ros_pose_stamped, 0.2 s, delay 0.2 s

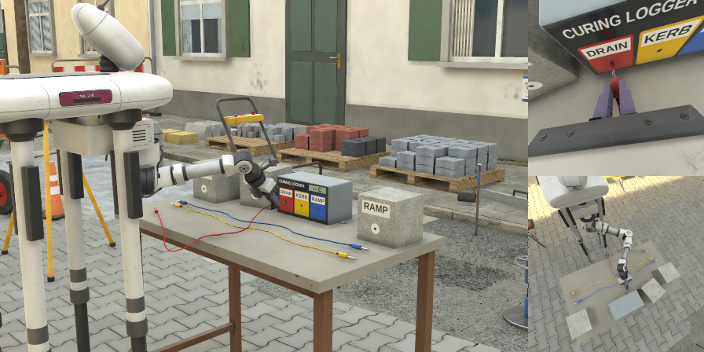R 865 79 859, 67 -1 -74, -1 -100 0, 12. Base. Camera -765 -1611 1440, 67 72 -20, 73 -68 -1
pose: {position: {x: 0.8646, y: 0.0793, z: 0.8590}, orientation: {x: 0.933, y: -0.006, z: 0.360, w: 0.002}}
gripper: {position: 0.0121}
base: {forward: 0.0000, left: 0.0000, turn_left: 0.000}

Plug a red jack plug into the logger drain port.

pose: {position: {x: 0.8736, y: 0.0785, z: 0.8589}, orientation: {x: 0.932, y: -0.007, z: 0.363, w: -0.001}}
gripper: {position: 0.0004}
base: {forward: 0.0001, left: 0.0000, turn_left: 0.000}
